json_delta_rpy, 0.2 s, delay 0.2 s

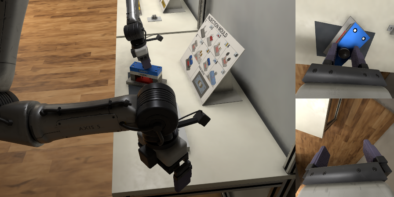R 308 -429 275, 9 4 -100, 71 -70 3, 94. L 179 293 120, 28 5 -96, 19 -98 0, 42. Base. Camera 327 -777 738, -11 78 -61, 99 11 -4

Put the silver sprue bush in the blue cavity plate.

{"left": {"position": {"x": -7.8, "y": 2.5, "z": 25.2}, "grip": 0.49}}
